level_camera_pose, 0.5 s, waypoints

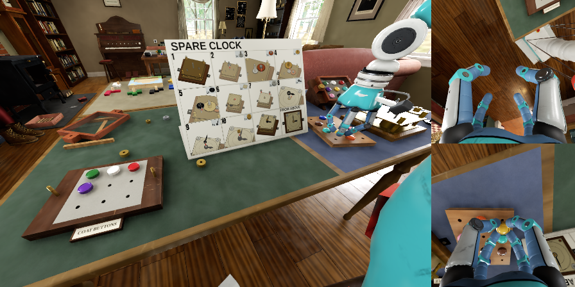R 368 223 360, 0 100 -1, -75 0 66, 17, tips 0 -15 123, 15 0 123, 0 16 123, -15 0 123. L -446 -65 -48, 0 100 0, 80 0 60, 61, tips 0 37 123, 37 0 123, 0 -37 123, -37 0 123. Base. Head -37 37. Camera 270, 0 60 80, 100 0 0
R592556340500600499425500566017t500500500i500500500m500500500r500500500 L389484238500600500580500560061t500500500i500500500m500500500r500500500 B500500500 E500500

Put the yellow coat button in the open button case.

R570545334500600499423500564002t500517491i477500486m500476485r524500485 L389484238500600500580500560062m500499500 E501500
